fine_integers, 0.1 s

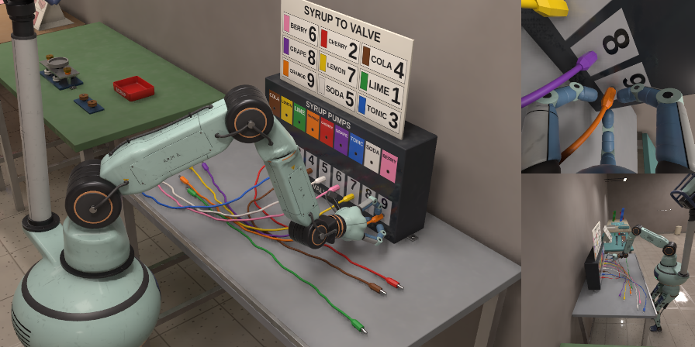R 649 -233 67, 96 -1 -28, 14 -86 49, 31, tips 0 -25 132, 19 11 132, -20 11 132. Base. Camera -477 -1204 1101, 52 68 -52, 79 -61 0
64878,-23264,6684,22072,5964,16528,3054,0,-2514,13243,1924,1071,13203,-1975,1109,13222,0,0,0

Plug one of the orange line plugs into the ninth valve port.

64844,-23275,6657,21344,5771,17210,3013,0,-2362,13243,1904,1079,13182,-1980,1118,13218,4,-3,0
